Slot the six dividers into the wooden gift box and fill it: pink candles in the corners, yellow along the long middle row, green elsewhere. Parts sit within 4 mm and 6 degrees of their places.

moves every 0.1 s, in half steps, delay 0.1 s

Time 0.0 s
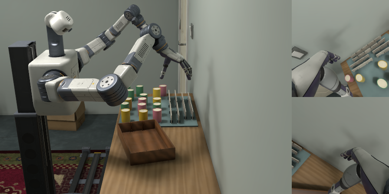C520 R528620640500600500600500499096t515488623i521606624m504606625r487607622l472604602e465614579 L502615762500600500400500501096t515512623i521394624m504394625r487393622l472396602e431613813

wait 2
Li501500500r500511501l500502501
Li502500500m501500500r500542494l502524507
Lm502500500r502564467l506554496
Li502500500r503553448l507562468
Lr502525453l504539454
Ll502513465
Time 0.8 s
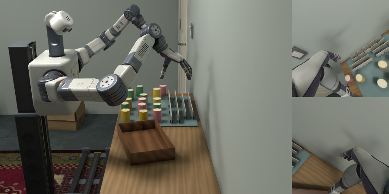C520 R528620640500600500600500499096t515488623i521606624m504606625r487607622l472604602e465614579 L502615762500600500400500501096t515512623i523395624m506394625r490460582l478458588e431613813

Ll501500485
Lr500499497l501500497
Lr500500498l501500498 B500496501
Ll500500498 B500484505
B500468509
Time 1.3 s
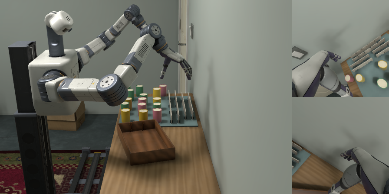C520 R528620640500600500600500499096t515488623i521606624m504606625r487607622l472604602e465614578 L502615762500600500400500501096t515512623i524395624m506394625r490460567l479461563e430613811

Ll500500498 B500453513
B500444516
B499439518
Ll500500499 B498440518
B498446515
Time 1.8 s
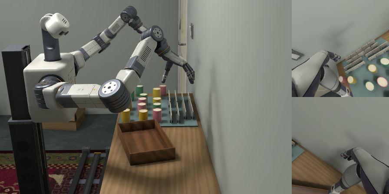C520 R529620621500600500600500504096t515488623i521606624m504606625r487607622l472604602e470614555 L497615742500600500400500496096t515512623i524395624m506394625r490460566l479461560e423613786

B498457512
B498472508
B499488504
hold
hold
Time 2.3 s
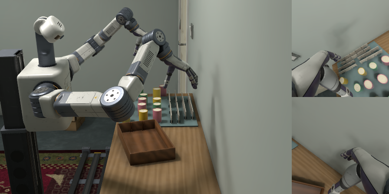C520 R530620609500600500600500507096t515488623i521606624m504606625r487607622l472604602e473614545 L494614729500600500400500493096t515512623i524395624m506394625r490460566l478461560e419613774

hold
hold
hold
hold
hold
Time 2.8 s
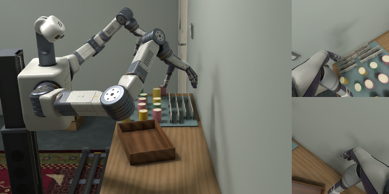C520 R530620610500600500600500507096t515488623i521606624m504606625r487607622l472604602e473614545 L494615730500600500400500493096t515512623i524395624m506394625r490460566l478461560e419613775

hold
hold
hold
R500498500 L500498500
R500490500e500490500 L500490500e500490500
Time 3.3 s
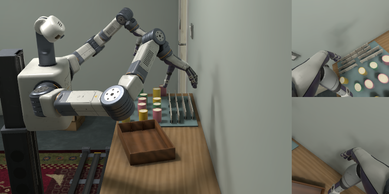C520 R530620611500600500600500507096t515488623i521606624m504606625r487607622l472604602e473614545 L494615730500600500400500493096t515512623i524395624m506394625r490460566l478461560e419613774

R500476500e500476500 L500476500e500476500
R500462500e500462500 L500462500e500462500
R498452500e500452500 L500452500e500454500
R500442500e500446502 L500442500e504448499
R500440500e500444502 L500440500e505446497
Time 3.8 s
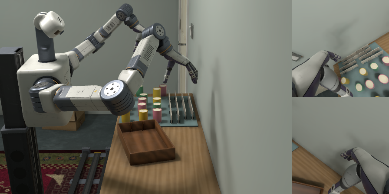C520 R530612611500600500600500507096t515488623i521606624m504606625r487607622l472604602e473605545 L494607730500600500400500493096t515512623i524395624m506394625r490460566l478461560e420605774

R500446500e500450502 L500446500e502450498
R500458500e500458500 L500458500e500456500
R500458500e500458500 L500458500e500456500
R500458500e500456500 L500458500e500458500
R500456500e500456500 L500456500e500458500
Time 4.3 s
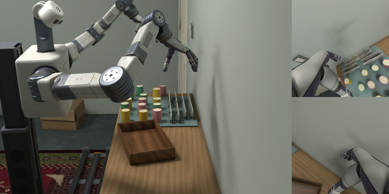C520 R530600611500600500600500507096t515488623i521606624m504606625r487607622l472604602e473594546 L494595730500600500400500493096t515512623i524395624m506394625r490460566l478461560e420594774

R500458500e500458500 L498458500e500458500
R500458500e500458500 L500458500e500458500
R500460500e500458500 L500458500e500458500
R500460500e500460500 L500460500e500458500
R500458500e500458500 L500458500e500458500
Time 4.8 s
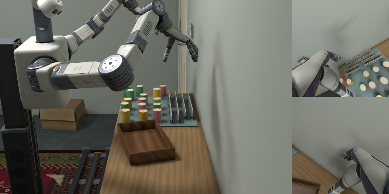C520 R530590611500600500600500507096t515488623i521606624m504606625r487607622l472604602e473584545 L494585730500600500400500493096t515512623i524395624m506394625r490460566l478461560e420584774

R500456500e500458500 L500458500e500458500
R500456500e500456500 L500456500e500456500
R500458500e500458500 L500458500e500456500
R500458500e500456500 L500458500e500456500
R500458500e500458500 L500458500e500458500
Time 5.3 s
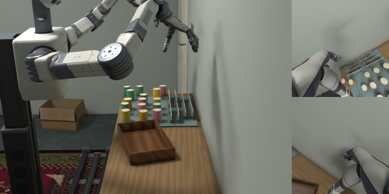C520 R530580611500600500600500507096t515488623i521606624m504606625r487607622l472604602e473574546 L494575730500600500400500493096t515512623i524395624m506394625r490460566l478461560e420574774

R500462500e500460498 L500462500e498458502
R500470500e499464496 L500470500e493462503
R500482500e499478496 L500482500e495474503
hold
hold
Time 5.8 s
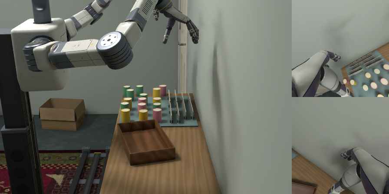C520 R530573611500600500600500507096t515488623i521606624m504606625r487607622l472604602e473567545 L494568730500600500400500493096t515512623i524395624m506394625r490460566l478461560e419567775

hold
hold
hold
R493494491 L504508488t500494501i500509501m500507500
R483488479 L510522475t500488501i500515501m500512500
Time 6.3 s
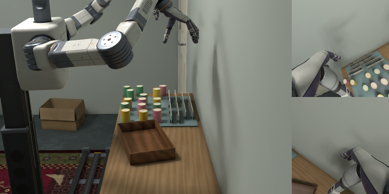C520 R530573611500600500600500507096t515488623i521606624m504606625r487607622l472604602e473567545 L494568730500600500400500493096t515512623i524395624m506394625r490460566l478461560e419567774

R468474458 L520546453500502498500t500488501i500514501m500512500
R455464442e466482448 L529562434501502496500t500487500i500511500m500512500
R445456428e453468438 L533578422501502496500t500488500i500511500m500512500
R439454423e442466430 L537584423501502496500t500487500i500511500m500512500
R441456424e441468436 L538592429499502494500t500487500i500511500m500512500
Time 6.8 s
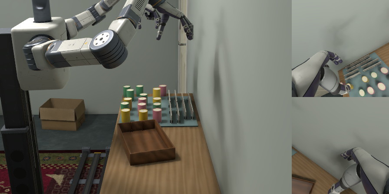C520 R521566599500600500600500507096t515488623i521606624m504606625r487607622l472604602e464563533 L500581717502600500400502494063t515493624i524416626m506413625r490460566l478461560e426570772

R444458430e444472444 L542598438499502494500t500489500i500512500m500512500
R458468449e454478458 L545602448499502494500t500490500i500512500m500512500
R473478467e464482470 L547604459501502494500t500491500i500508500m500512500
R488488484e480488485 L549608471501504494500t500491500i500506500m500505500
Re491492494 L549610484501504494500t500497500m500505500
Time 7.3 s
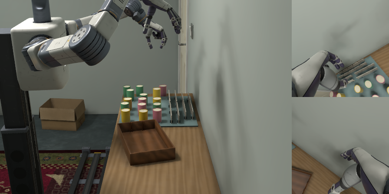C520 R510559586500600500600500507096t515488623i521606624m504606625r487607622l472604602e454557524 L510604704506600501400506495030t515477624i524432626m506432625r490460566l478461560e435578768

L551612498499502494500t500497500
L549612510499502494500i500503499m500502499
L549610522499502494500t501489497i499506498m500505498r500499498l501499498e498544498
L548608530501502494500t500496499i500502499m500502499r500499500l501500500e496536499
L548604542501502492500t501491498i499504499m500505499r500499498l501499498
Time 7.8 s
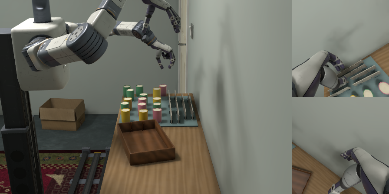C520 R510558586500600500600500507096t515488623i521606624m504606625r487607622l472604602e454557524 L522630705510599500401510498016t516469623i523438624m506436624r490460565l479461559e436588766

L547604550t499505501i500497501m500498501r500500501l500500501
L547600558499502494500t500499500i500500501m501500500r500501500l500500499
L547598562499502494500t499505501i501496501m501497501r500500501l500500501
L545598562499502494500r500500501l500500501
L546598556501502494500e508534485
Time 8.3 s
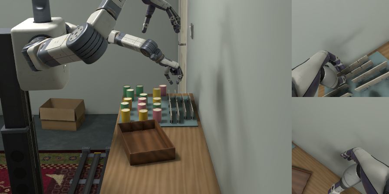C520 R510558586500600500600500507096t515488623i521606624m504606625r487607622l472604602e454557524 L533654716514599500401514500017t515469623i524437625m507436625r490460565l479461559e436598765

L546596544t500501501e518536477
L545590534501500496500e527534470
L537572520
L527552510
R498500500 L515524505
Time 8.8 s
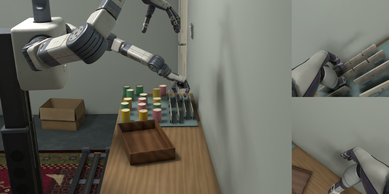C520 R511558586500600500600500507096t515488623i521606624m504606625r487607622l472604602e454557524 L543675724517599500401517501020t515471625i524435625m507436625r490460566l478461560e441605759

hold
L502500502500500498500
hold
hold
hold
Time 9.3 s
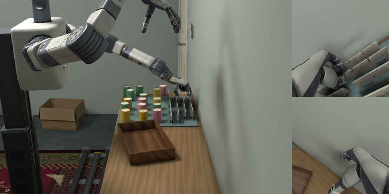C520 R510558586500600500600500507096t515488623i521606624m504606625r487607622l472604602e454557523 L544677725517598500402517501020t515471625i524435625m507436625r490460566l478461560e441606759

hold
L500510500t500494500i500505500m500504500
L502520502
L502530500i500505500m500505500
L502530500t500495500i500505500m500505500
L500522500t500495500i500505500m500505500
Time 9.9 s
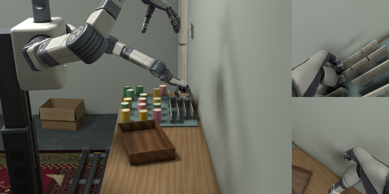C520 R510558586500600500600500507096t515488623i521606624m504606625r487607622l472604602e454557523 L544681725517598500402517501010t515465625i524440625m507440625r490460566l478461560e441608757

Lt500495500i500505500m500505500
Lt500495500i500506500m500505500
Lt500495500i500506500m500505500
Lt500496499i499502500m499501500
L500500500t501491496i498503498m499502498r500500499l501500499
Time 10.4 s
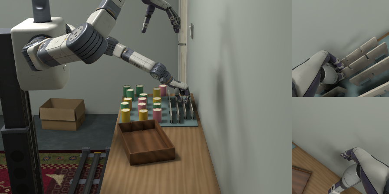C520 R510558586500600500600500507096t515488623i521606624m504606625r487607622l472604602e454557523 L544682725518598500402518501000t515461626i525446626m507446626r490460566l478461560e441609757

L500494500t501486494i498505497m499504497r500500497l501500497
L500484500t501485495i498506497m500506497
L500464500r500500497
L500450500t502487495r500500497l501500497
L500444500i499507497m499506497
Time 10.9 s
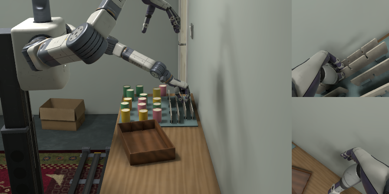C520 R510558586500600500600500507096t515488623i521606624m504606625r487607622l472604602e454557523 L544678725518598500402518501000t515459625i523446626m507446625r490460563l479461557e441606758

L500448500r500500497
L500466500r500500497l500500498
L500484500
Lr500499497l500500498
hold
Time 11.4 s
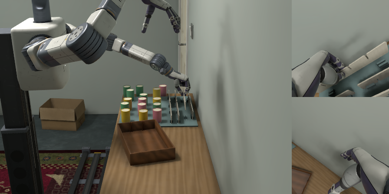C520 R510558586500600500600500507096t515488623i521606624m504606625r487607622l472604602e454557523 L544670725518598500402518501000t515459624i524446625m506446625r490460559l479461553e440603760

hold
L500486498t501487496r500499499l500499499
L497468493e501480506
L486446473500498500500
L471438451502496502500i498506498r499499499l500499499
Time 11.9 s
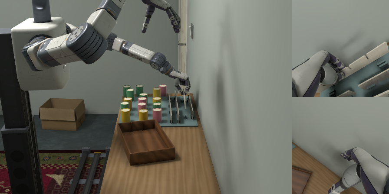C520 R510558586500600500600500507096t515488623i521606624m504606625r487607622l472604602e454557523 L544666724518598500402518501000t515459625i524446625m506446625r490459557l478460552e440600761

L456452422502494502500
L446476406502492502500
L440496393500492502500
L442500394500492502500e522516477
L442502394500492502500e529514472
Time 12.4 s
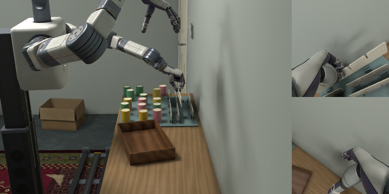C520 R510558586500600500600500507096t515488623i521606624m504606625r487607622l472604602e454557523 L533659705516599501401516495000t515459625i523446626m506446625r490458556l478459551e441602760

L440500393500492502500
L438500393502492502500
L440500393502492502500
L440500393502492502500
L440502393500492502500e545528432
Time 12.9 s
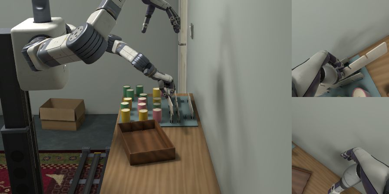C520 R510558586500600500600500507096t515488623i521606624m504606625r487607622l472604602e454557524 L519659680515599503402516489000t515459625i523446626m506446625r490458556l478459551e450608749

L440500393500492502500e547526424
L440502395502492502500e544528416
L440500393502492502500e541532407
L440500393502492502500e536532400
L440500393502492502500e533530394
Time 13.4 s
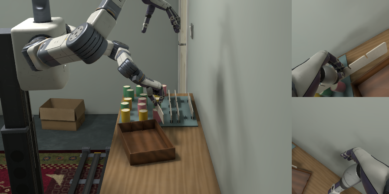C520 R510558586500600500600500507096t515488623i521606624m504606625r487607622l472604602e454557524 L505659655514599504403514482000t515459625i523446626m506446625r490458556l478459551e460615729

L440504393502492502500e526530389
L441510397502492502500e518530387
L443516400500492502500e508530390
L448528407500494502500
L452538417500494502500
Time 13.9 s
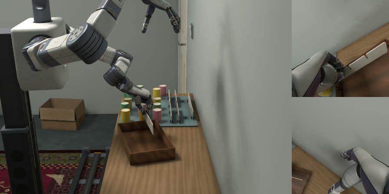C520 R510558586500600500600500507096t515488623i521606624m504606625r487607622l472604602e454557523 L491661631512599505404513476000t515459625i523446626m506446625r490458556l478459551e463622704

L465540440
L478534462
L491522482
hold
hold
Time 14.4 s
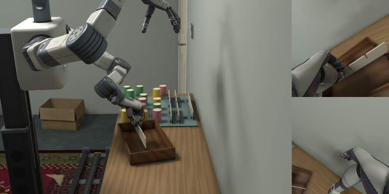C520 R510558586500600500600500507096t515488623i521606624m504606625r487607622l472604602e454557523 L485668620511599506404513474000t515459625i523446626m506446625r490458556l478459551e461627694

hold
hold
L500502500
L500504502498500502500
L502506502495500503500
L502506502495500503500
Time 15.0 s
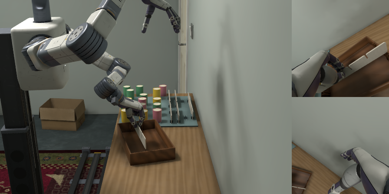C520 R510558586500600500600500507096t515488623i521606624m504606625r487607622l472604602e454557523 L485669620511599505404512474000t515459625i523446626m506446625r490458556l478459551e460627695

hold
hold
hold
L500502502500502502500
L500506502
L500510502
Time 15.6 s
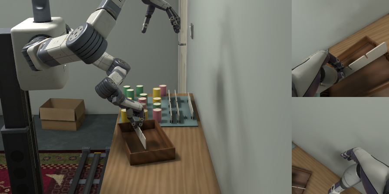C520 R510558586500600500600500507096t515488623i521606624m504606625r487607622l472604602e454557523 L485670621509600503404510474000t515459625i523446626m506446625r490458556l478459551e460627696

L500514500
L500516500
L500516500
L500512500
hold
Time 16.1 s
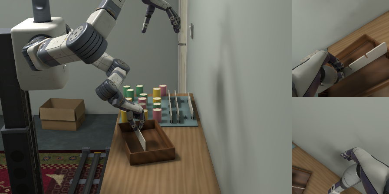C520 R510558586500600500600500507096t515488623i521606624m504606625r487607622l472604602e454557523 L485673621509600503404509475000t515459625i523446626m506446625r490458556l478459551e459629696

hold
hold
L500508500e502498500
L500516498498500500500
L500526498
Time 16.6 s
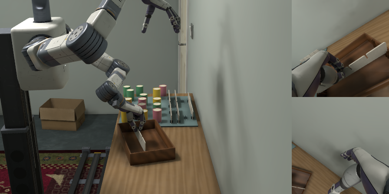C520 R510558586500600500600500507096t515488623i521606624m504606625r487607622l472604602e454557523 L485675621509600503404509475000t515459625i523446626m506446625r490458556l478459551e459629696

L500532500
L500534500
L500532500
L500526500
L500522500
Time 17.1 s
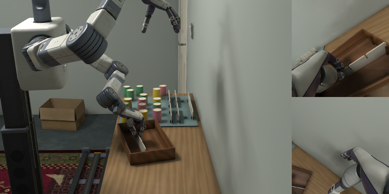C520 R510558586500600500600500507096t515488623i521606624m504606625r487607622l472604602e454557523 L485682621509600503404509475000t515459625i523446626m506446625r490458556l478459551e457632696

hold
hold
hold
Lt500491497i499505498m500505498r500499500
Lt500497499i500502499m500502499
Lt500501500i500499500m500499500r500501500
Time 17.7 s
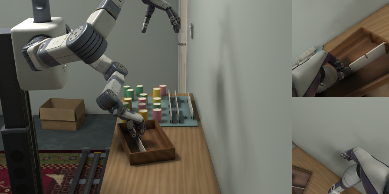C520 R510558586500600500600500507096t515488623i521606624m504606625r487607622l472604602e454557523 L485683621509600502404509475000t515459625i523446625m507446625r490458556l478459551e457632696

L500500500t500503500i500497500m500497500r500501500
L500486500t500505500i500495500m500495500e508490499
L501468504t500512500i500489500m500488500r500500503l500500503
L513444520500502498500t500510500i500492500m500492500r500501503l500501503
L528434541501502496500t500506500r500501507l501502506
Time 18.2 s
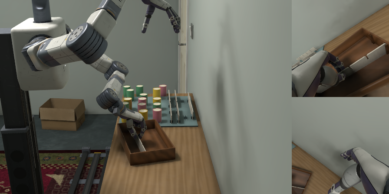C520 R510558586500600500600500507096t515488623i521606624m504606625r487607622l472604602e454557523 L485680621509600502404509475015t515468625i524438625m507437625r490459558l478459552e458630698

L545450570501504494500l500501504e519462574
L558476590501506494500l500500503e509464595
L566496606501508494500r500500502l500500502e499466609
L566500606501508494500r500500502e491468608
L566500606501508492500r500500502e486466603
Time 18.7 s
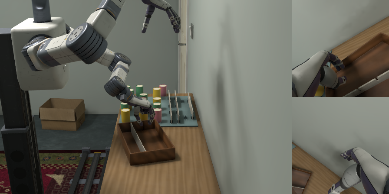C520 R510558586500600500600500507096t515488623i521606624m504606625r487607622l472604602e454557523 L497672639514599503403514479021t515471625i523435625m507435625r490460564l478460558e460622719

L566500604501508492500r500500502l501500501e478466598
L566500606501508492500e473466593
L566500606501508492500l501500501e470466586
L566500608501506492500e467468580
L566500604499506492500e466468572
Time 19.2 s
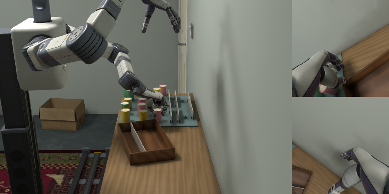C520 R510558586500600500600500507096t515488623i521606624m504606625r487607622l472604602e454557523 L513672664520598503403520486021t515471625i523435625m507435625r490460566l479461559e454614740

L566500604499506492500
L566500604501508492500
L566498606501508492500
L566498606501508492500e471474544
L566500606499508492500e476474537
